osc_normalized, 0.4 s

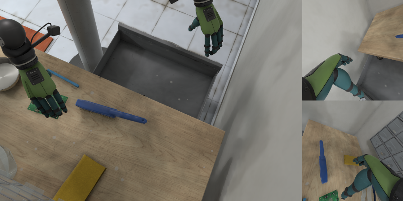R 588 -1 1125, 0 0 -100, 91 41 0, 96, tips 15 -12 123, 21 106 124, 4 106 125, -13 107 122, -28 104 102. L 413 489 1110, 0 0 -100, -91 -41 0, 96, tips 15 12 123, 21 -105 124, 4 -106 125, -13 -106 122, -28 -104 103. Camera 905 225 1872, -34 8 -93, 10 99 5

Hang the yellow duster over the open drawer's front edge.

[0.002, -0.257, 0.003, 0.000, 0.000, 0.000, -1.00, 0.000, 0.000, 0.000, 0.000, 0.000, 0.000, 0.000, 0.000, 0.000, 0.000, 0.000, 0.000, 0.000, 0.000, 0.000, 0.226, -0.247, -0.058, 0.075, -0.024, -0.181, -0.40, 0.001, -0.100, 0.003, -0.001, 0.103, 0.003, 0.000, 0.108, 0.000, 0.000, 0.110, 0.000, 0.006, 0.053, 0.024]
